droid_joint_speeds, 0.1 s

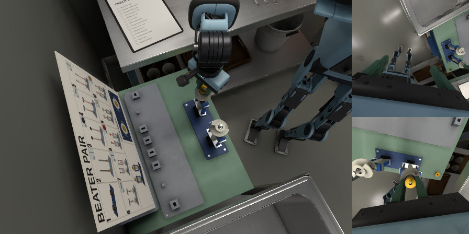R joints 100 99 -97 118 86 -83 44, 292 -514 995, 0 0 -100, -42 -91 0, 25. L joints 118 0 -71 85 -74 110 -90, 360 -62 1255, 0 0 -100, 0 -100 0, 110. Torso joints 503. Base. Camera 623 -480 1629, -31 -13 -94, -34 94 -1

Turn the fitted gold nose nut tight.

[-0.13, -0.01, 0.12, -0.03, 0.05, 0.00, 2.06, 1.00, 0.00, 0.00, 0.00, 0.00, 0.00, 0.00, 0.00, 0.00, 0.000, 0.000, 0.000, 0.00]
